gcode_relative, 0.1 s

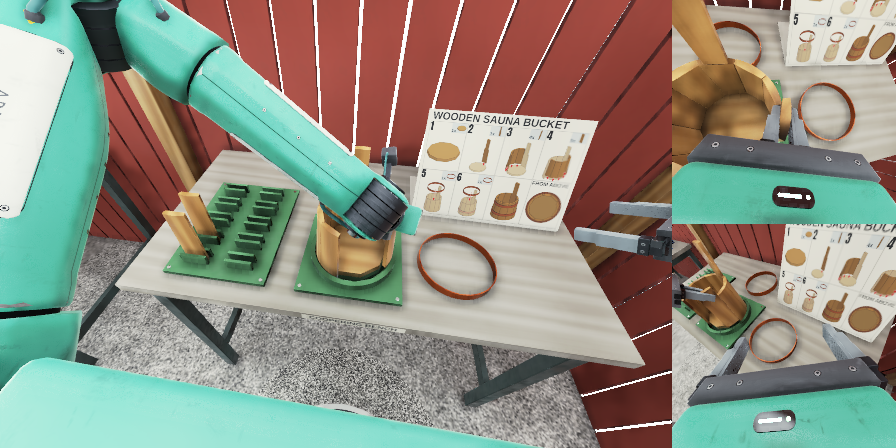R 495 -388 1064, 64 55 -54, 64 -77 -1, 110. L 530 -55 985, 64 -26 -72, -31 -95 6, 13. Base. Camera 130 10 1390, 66 10 -74, 15 -99 0

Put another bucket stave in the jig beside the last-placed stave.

T2 G91 G1 X0.3 Y0.3 Z-4.9 A0.0 B0.0 C0.0 S0.0
